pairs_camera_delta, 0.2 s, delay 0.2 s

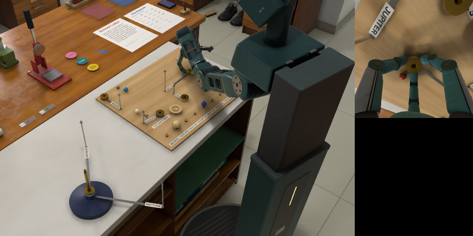R 61 -229 1901, -2 72 69, -46 60 -65, 31, tips 0 -23 152, 20 12 153, -21 12 152. Base. Camera 1167, 2 -73 -69

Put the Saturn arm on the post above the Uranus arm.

position x=-15 y=-33 z=-39 rotation rx=+0.1 ry=-1.4 rz=-1.3 grip=-14 thumb thumb_x=+0 thumb_y=+11 thumb_z=-5 index index_x=-15 index_y=-8 index_z=-7 middle middle_x=+13 middle_y=-8 middle_z=-6 | base forward=+0 left=+0 turn_left=+0.0
